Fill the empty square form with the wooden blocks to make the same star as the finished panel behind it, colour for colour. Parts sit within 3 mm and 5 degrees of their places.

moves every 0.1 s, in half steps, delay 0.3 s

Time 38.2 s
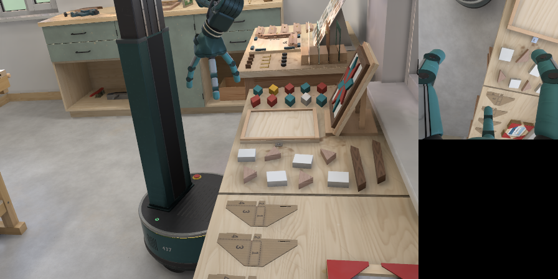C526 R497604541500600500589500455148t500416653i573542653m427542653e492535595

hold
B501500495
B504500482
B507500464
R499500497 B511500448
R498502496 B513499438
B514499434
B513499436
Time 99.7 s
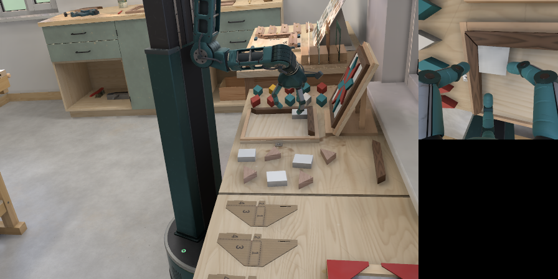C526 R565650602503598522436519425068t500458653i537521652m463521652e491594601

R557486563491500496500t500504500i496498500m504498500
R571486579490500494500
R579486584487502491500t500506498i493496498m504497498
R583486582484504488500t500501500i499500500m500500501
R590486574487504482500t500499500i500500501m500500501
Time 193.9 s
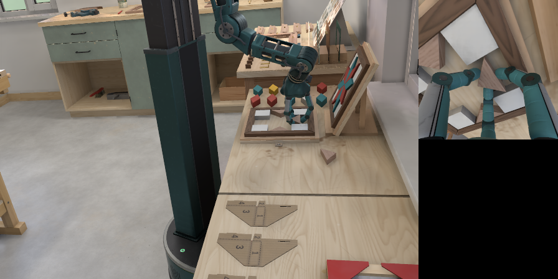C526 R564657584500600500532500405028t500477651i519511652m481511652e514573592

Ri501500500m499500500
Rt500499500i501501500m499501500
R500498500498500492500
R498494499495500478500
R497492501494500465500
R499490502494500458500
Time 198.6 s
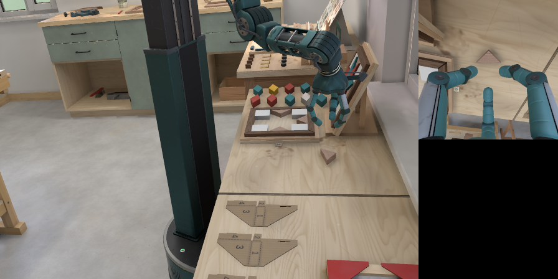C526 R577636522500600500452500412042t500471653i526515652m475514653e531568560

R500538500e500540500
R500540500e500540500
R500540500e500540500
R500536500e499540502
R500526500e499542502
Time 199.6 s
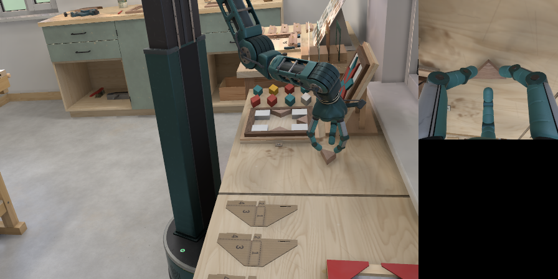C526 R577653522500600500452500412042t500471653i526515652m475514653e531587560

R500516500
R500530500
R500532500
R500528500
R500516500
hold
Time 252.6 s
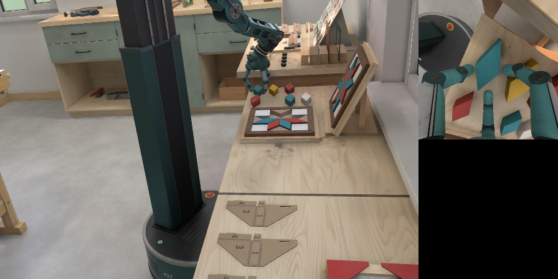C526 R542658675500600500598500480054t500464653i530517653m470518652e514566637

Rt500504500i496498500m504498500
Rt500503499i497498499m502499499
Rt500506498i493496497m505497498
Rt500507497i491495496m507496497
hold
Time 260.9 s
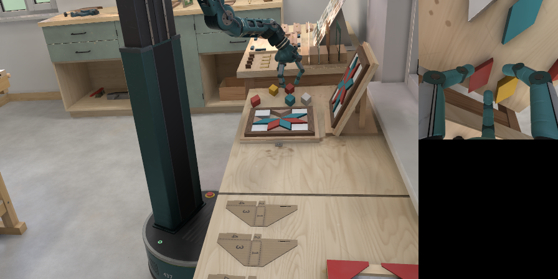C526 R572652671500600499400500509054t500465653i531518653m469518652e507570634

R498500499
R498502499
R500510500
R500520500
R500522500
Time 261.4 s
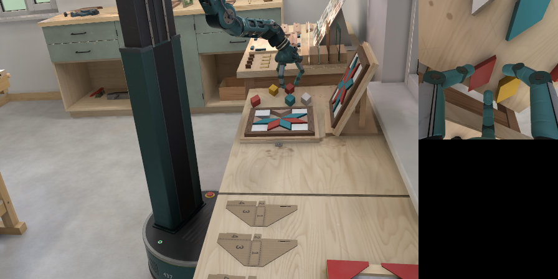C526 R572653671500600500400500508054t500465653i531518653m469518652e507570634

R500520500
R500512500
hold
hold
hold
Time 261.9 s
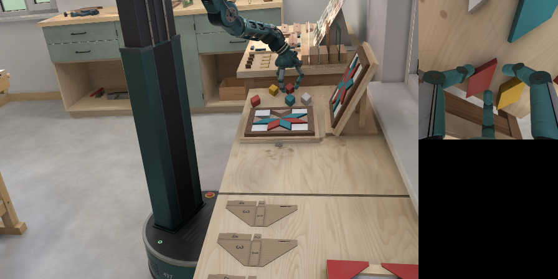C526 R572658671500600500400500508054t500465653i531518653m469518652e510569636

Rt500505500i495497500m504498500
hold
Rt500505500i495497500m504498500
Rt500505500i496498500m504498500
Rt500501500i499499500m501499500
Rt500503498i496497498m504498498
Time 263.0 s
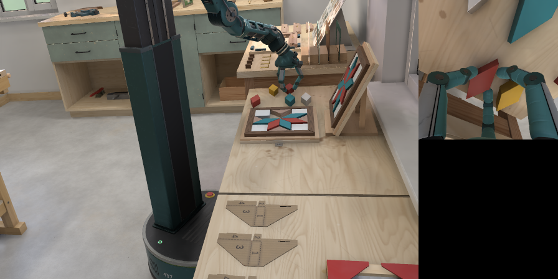C526 R572658671500600500400500508037t500471652i519511650m474515652e510569636

R500464500
R499464494500504500500
R494474487500510500500
R486480470500522500500
R477482447500538500500
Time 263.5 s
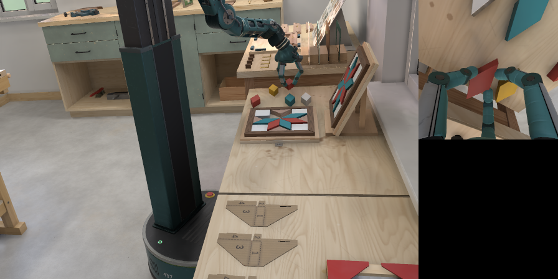C526 R571650671500600500400500510036t500471652i518510650m474515652e506571633

R468482427500554500500
R459486412500566500500
R456490403498572499500
R457494401498574499500
R456494403499574502500
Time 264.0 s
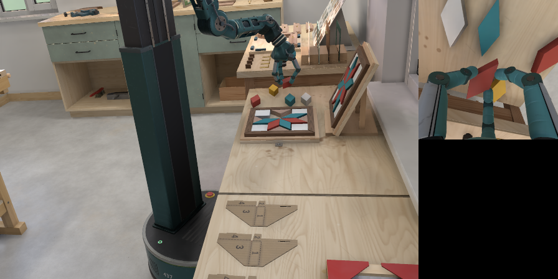C526 R564645655500600501412500548036t500471652i518510650m474515652e497575624

R456496403499576502500
R456498403500574500500
R457500401500574500500m507495498
R457504401499574502500m507495498
R457506401497574501500m507494497
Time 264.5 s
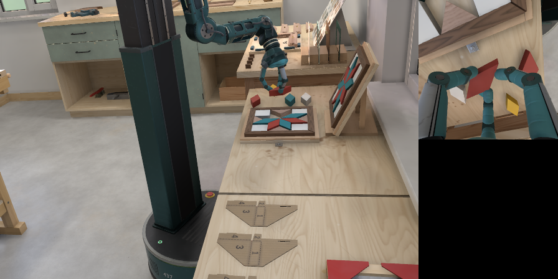C526 R552644628501600501465500594036t500471652i518510650m474515652e487577615

R458508409497568501500m507494497
R466510424500558500500i499499499m507494497
R475514443500544500500m506494498
R483516460497530501500m506494498
R491512477497518501500i499499500m506494498
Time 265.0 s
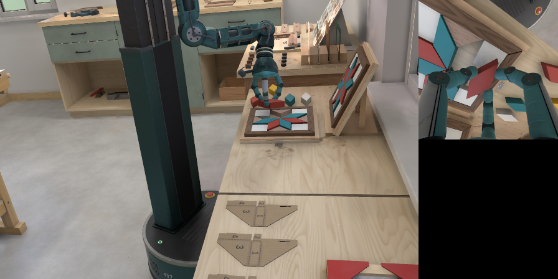C526 R541645603501600500529499596036t500471652i518510650m475515652e480577612

R498504492i499499500m506494497
Ri499499500m506494497
R500500500i499498499m506494497
Rm506494498
Ri499498500m506494498
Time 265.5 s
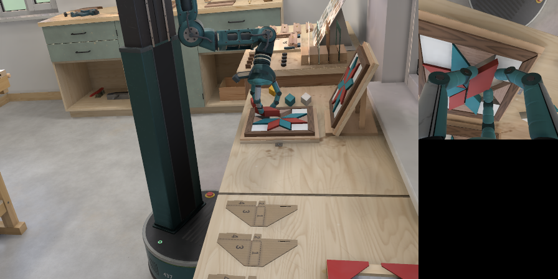C526 R538648598501600499544500590036t500471652i518510650m475515652e480577612

R499502497i500499500m506494498
R500502496i500499500m506493498
R502502497502500504500i500498499m506493497
R503504499504500505500i499498499m506493497
R503508499503500507500i500498499m506493497
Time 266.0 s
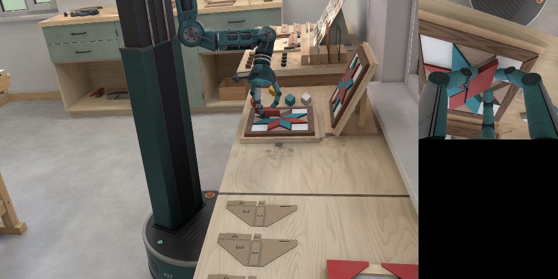C526 R538648597501600499543500590036t500471652i518511650m475515652e480577612

R501510498504500505500i500499500m506493498
R502504497i500499500m506493498
R500504496498500499500i500499500m506493497
R499506497496500495500i500498500m506493497
R497510501496500495500i500498500m506493497
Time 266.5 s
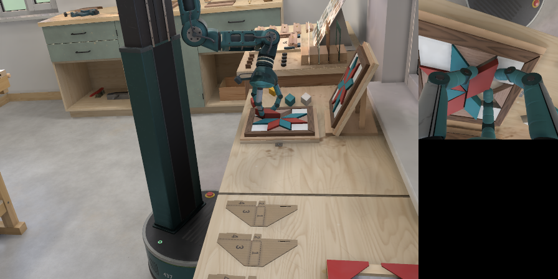C526 R538650597497600502543499590036t500471652i518511650m475515652e483577612

R499510502496500495500i500498500m506493498
R499510502498500496500i500498499m506493497
R496510502499500497500i500498499m506493497
R496508502i500498500m506493497
R497504501i500498500m506493497
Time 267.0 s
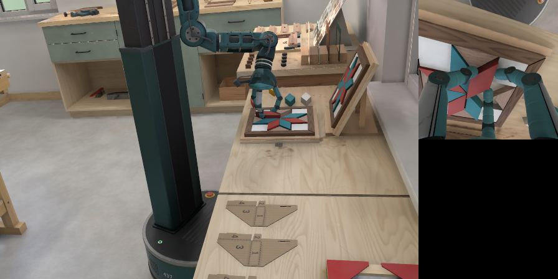C526 R538652596501600499543500590036t500471652i518511650m475515652e482577612

Ri500498500m506493497
Ri500498500m506493498
Ri500498500m506493498
Rt500503499i500499500m503496499
Rt500499500m500500499
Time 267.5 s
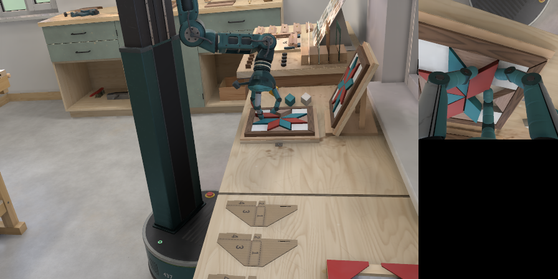C526 R538653597501600499543500590036t500471652i518511650m475515652e481577612

Ri501501500m499500500
Rt500499500i502501500m499501500
Rt500498500i503502500m498501500
Rt500497500i503502500m498501500
Rt500495500i508505501m496503500
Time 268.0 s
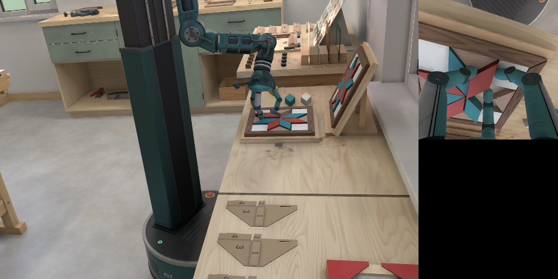C526 R538653597501600499543500590039t500469653i519511651m473516652e481577612

Rt500497500i508505502m497501500
Ri507504502
Ri504503501
R500494500
R500484500i503502500
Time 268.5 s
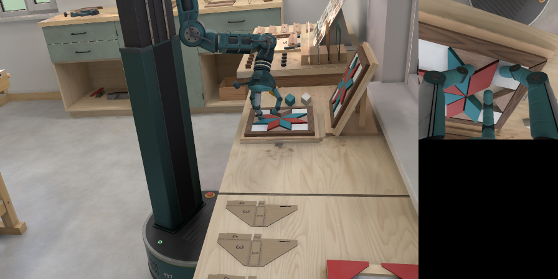C526 R538653597501600499543500590051t500465653i528516652m470518652e481577612

R502480504500498500500i502501500
R509480513500494500500
R519482529500484500500
R534484550500472500500
R548488569499462502500
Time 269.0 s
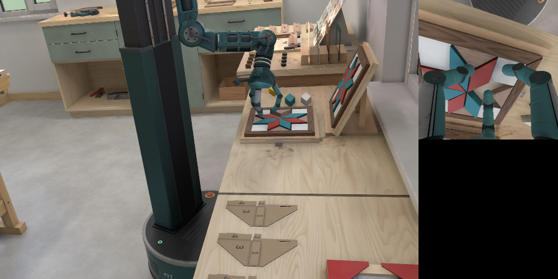C526 R538650598501600499542500591054t500465653i531518652m470518652e481577612

R558492584499454502500
R564496593502448501500
R566502597502446501500
R564506596502448501500
R564508596502448501500
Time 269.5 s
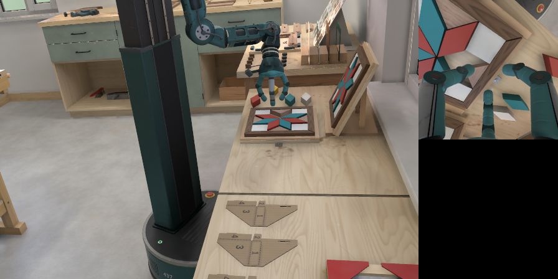C526 R552647617501600499505501600054t500465653i531518652m470518652e491577615

R558512587502452501500
R550516575503460499500
R536518554503470499500
R523518534503480499500
R511514516501490498500
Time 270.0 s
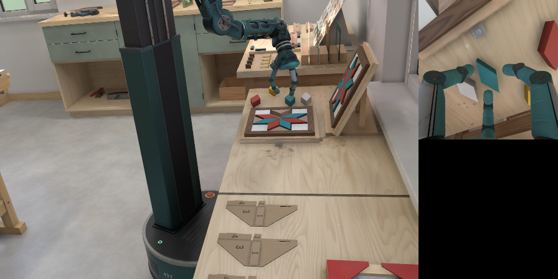C526 R568650642500600499460500592054t500465653i531518652m469518652e507572627

R503506507
hold
hold
R501512498
R501522498
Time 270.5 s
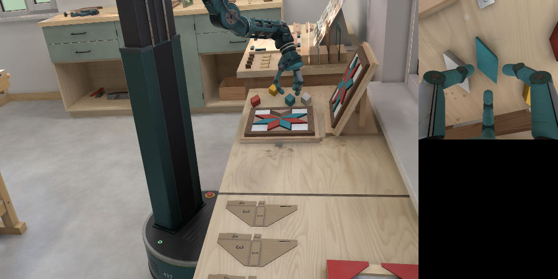C526 R571653647500600500451500587054t500465653i531518652m469518652e511570630

R503524499
R501520498
R501512498
hold
hold
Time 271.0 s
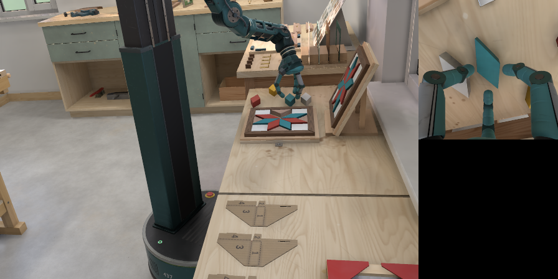C526 R572657646500600500451500587054t500465653i531518652m469518652e513568632

hold
Rt500506500i496498500m504498500
hold
Rt500506500i496498500m504498500
Rt500504500i496498500m504498500
Rt500501500i499500500m501499500
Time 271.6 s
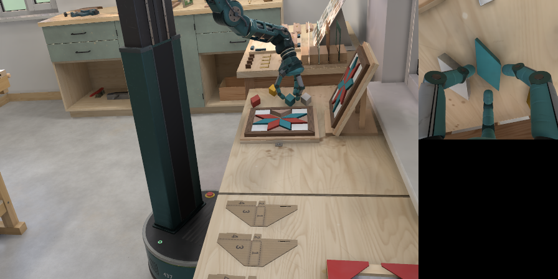C526 R572658646500600500451500587047t500469653i529517652m472516652e514568632

Rt500504498i495497498m504498498
Rt500507497i491495497m507496497
hold
R498494499
R498482499
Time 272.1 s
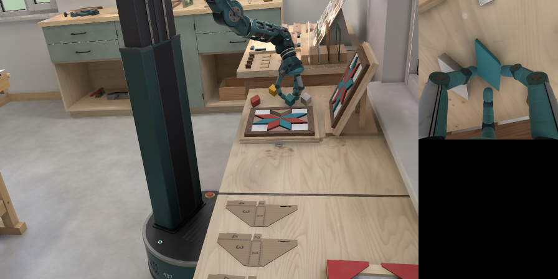C526 R572658646500600500451500587040t500472652i527516652m477513651e514568632

R499470502m501499500
R499464502
R498464496
R494472487500498500500
R486478470500494500500
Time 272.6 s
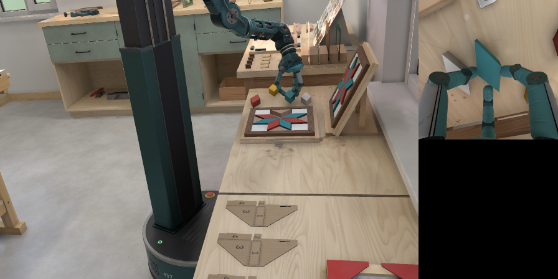C526 R572652647500600500452500587036t500472652i526515652m482511650e511570630

R474478448500488500500
R462480426499482502500
R451484407499478502500
R444488398500476500500
R444494395500474500500
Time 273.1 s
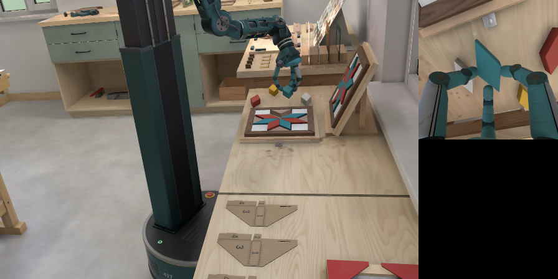C526 R566645636500600500444500583036t500472652i526515652m482511650e499575621

R450502404498476499500
R459508419498480499500
R470514440498486499500
R480518461498490499500
R490516479
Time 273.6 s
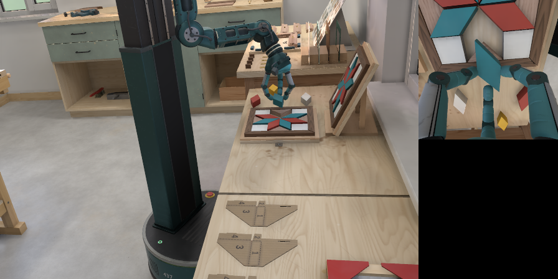C526 R552645609500600500427500569036t500472652i526515652m482510650e475577611

R495508492
hold
hold
hold
R503502499502500501500
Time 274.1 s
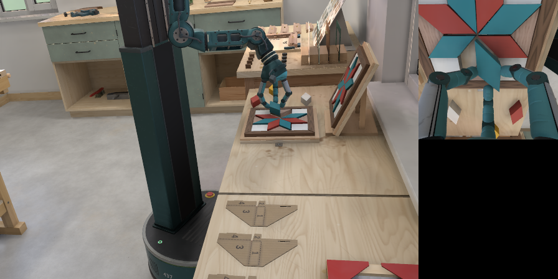C526 R549648604500600500424500565036t500472652i526515652m482510650e471577611

R504504498505502503500
R504508498506502502500
R501510498506500502500
R499508494
R497504493
R498504496497500498500
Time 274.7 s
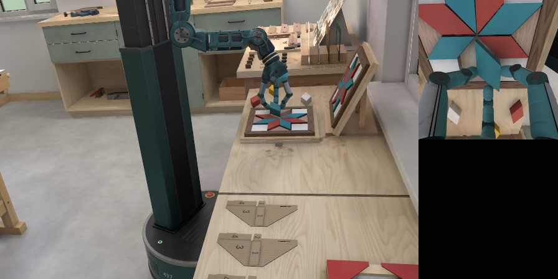C526 R550649604499600503425497566036t500472652i526515652m482510650e473577612

R498508499494500498500
R499510502494500498500
R501510503494500498500
R500512504
R501510503
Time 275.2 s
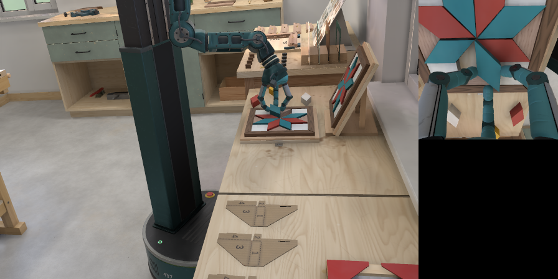C526 R549651602499600501425499566036t500472652i526515652m482510650e472577612

R499506502
hold
R500500500
Ri491496497
Rt500504499i493497498
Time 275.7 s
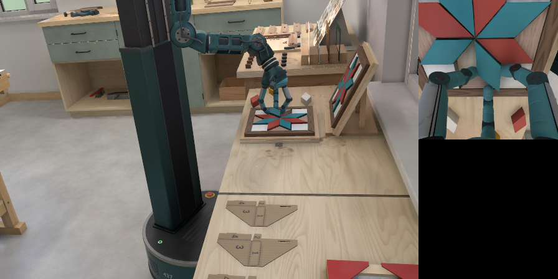C526 R549653603500600499425500566036t500472652i526515652m482510650e473577611

Rt500501500i498499500
Rt500499500i501500500
Rt500499500i501501500m499501500
Rt500498499i502501499m498501500
Rm497502500
Rt500495500i504502500m493504501
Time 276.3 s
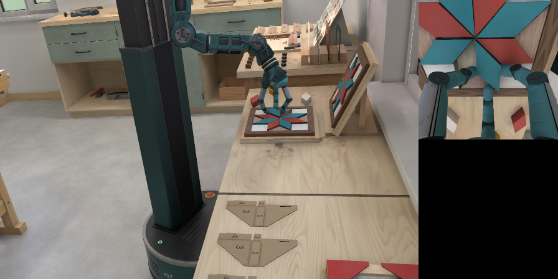C526 R549653603500600499425500566038t500471652i528516653m482511650e473577611

Ri503502501m492505502
Ri501501501m492505502
hold
R500498500t500499500m496502501
R500490500m496503501
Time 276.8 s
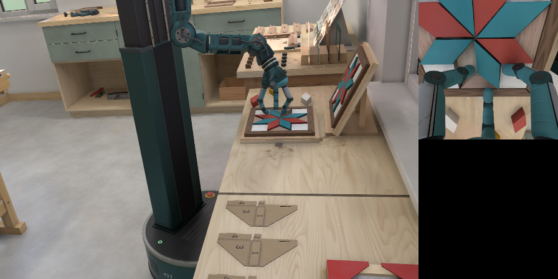C526 R549653603500600499425500566051t500466652i531518653m473515651e473577611

R499480502m496503501
R498478511500504500500m498501501
R494480525500508500500
R489482550500514500500m501500500
R484486577500522500500
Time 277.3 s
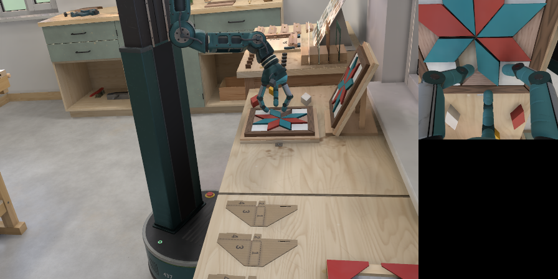C526 R549650604500600499425500567054t500465652i531518653m469518652e472577611

R479490600500528500500
R475498617502534501500
R472506625502536501500
R474510621502536501500
R475514605503530502500
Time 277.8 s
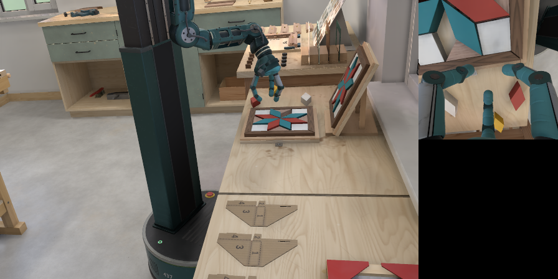C526 R544647626500600499442501581054t500465652i531518653m469518652e477577610

R479518584503524502500
R487522558501516503500
R493522533501510503500
R496514514
hold
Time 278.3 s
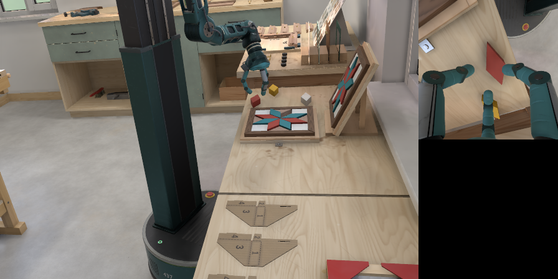C526 R538651652500600499464501593054t500465652i531518653m469518652e489576621

R500500500
hold
hold
R500510500
R501520498
R501522498
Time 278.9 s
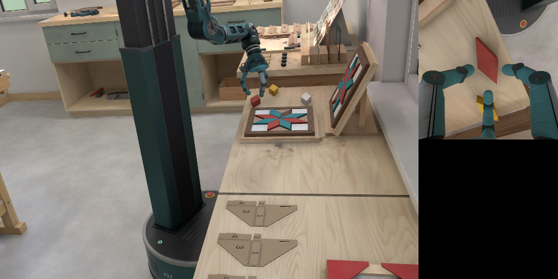C526 R538653654500600500466500594054t500465652i531518653m469518652e490576623

R500520500501500498500
R500512500
R500504500
hold
hold
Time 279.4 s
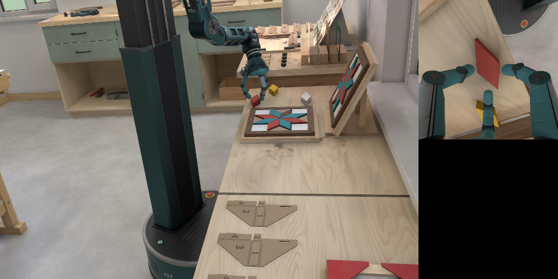C526 R538658653500600500466500594054t500465652i531518653m469518652e491576624

Rt500504500i495497500m504498500
hold
Rt500504500i495497500m504498500
Rt500504500i496498500m504498500
Rt500501500i499499499m501500500
Rt500503499i495497498m504498499
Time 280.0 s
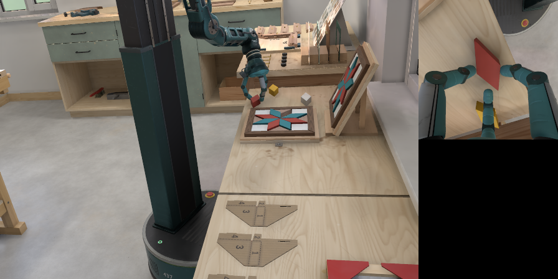C526 R538658653500600500466500594046t500468652i526515653m473516652e491576624

Rt500506498i491495496m507496497
hold
R500494500t500507498i491495497m506497498
R500482500
R500470500
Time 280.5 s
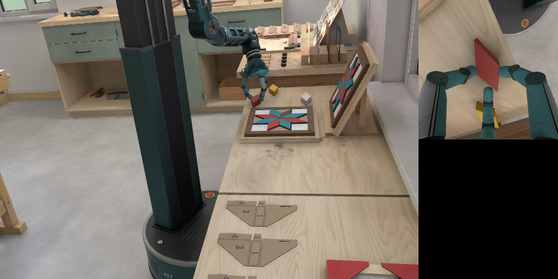C526 R538658653500600500466500594038t500470652i524514652m480512650e491576624

R500464500
R503466495
R506474487500502500500
R513478473500504500500
R522478450500508500500
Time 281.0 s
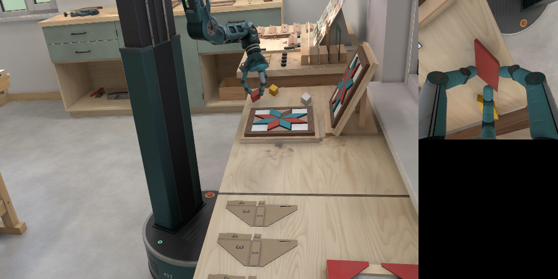C526 R538650653500600500466500594036t500470652i524514652m482511650e490576622

R532480428499512502500
R541484410499514502500
R546490402500514500500
R547494397498514499500
R547496397498516499500
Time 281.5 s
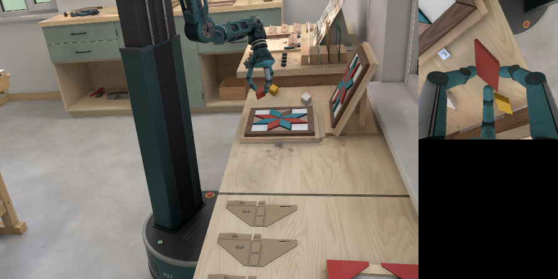C526 R545645638499600500474500597036t500470652i524514652m482510650e488577617

R549500398498516499500
R544506405498514499500
R536510421498512499500i493495498m500499500
R528512442497508501500
R519516462498506499500i492494498m500499500
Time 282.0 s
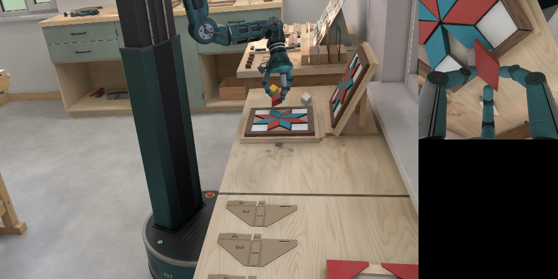C526 R558644610499600501488499599036t500470652i524514652m482510650e492576614

R510514480i492494497
hold
hold
hold
R500502500499498497500
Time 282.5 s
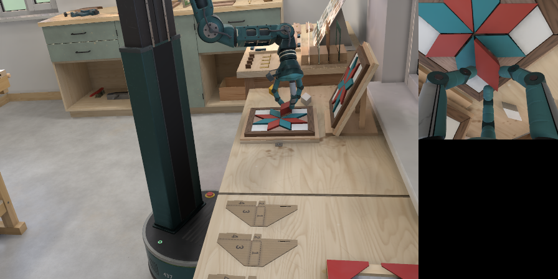C526 R562648600499600500493500600036t500470652i524514653m482510650e497576613

R503504499500498496500i493494497
R503508499503498495500i493494497
R499510497505500496500i493494497
R494508494504500498500i493494497
R492504490i493494497
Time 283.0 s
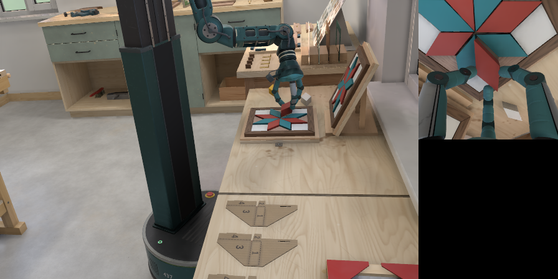C526 R563648601502600501491499600036t500470652i524514653m482510650e496576613

R495504492499500502500i493494497
R498508499495500504500i493494497
R502508501492500505500i493494497
R502508501493500503500i493494497
R502506501i493494497
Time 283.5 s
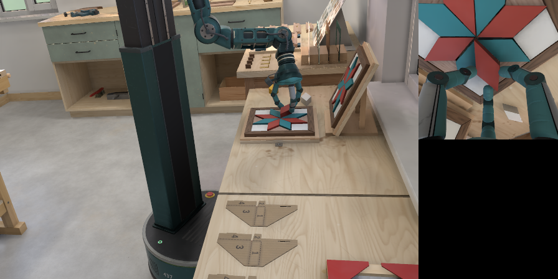C526 R561650599502600501491499600036t500470652i524514653m482510650e495576613

R502504504i493494497
Ri493494497
R500500500i493494497
Ri493494497
Ri493494497
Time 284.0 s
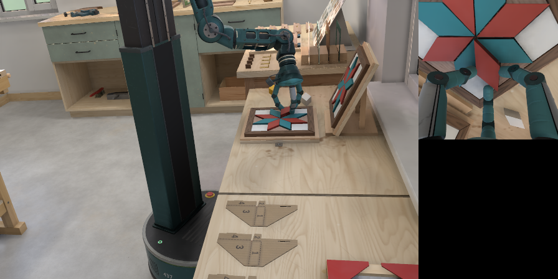C526 R562652599500600498491502600036t500470652i524514653m482510650e497576613

Rt500505499i494495498
Rt500502499i498498499
Rt500499500i501500500m499500500
Rt500499500i501501500m499501500
Rt500498500i501501500m498501500
Rt500498500i502501500m497502500
Rt500497500i503502500m497502501
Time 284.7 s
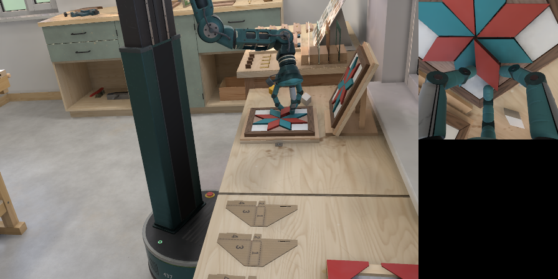C526 R562652599500600498491502600038t500469652i526515653m481511650e497576613

Rt500499500m493504502
Rm493504502
Rm494504501
Rm496502501
R500490500
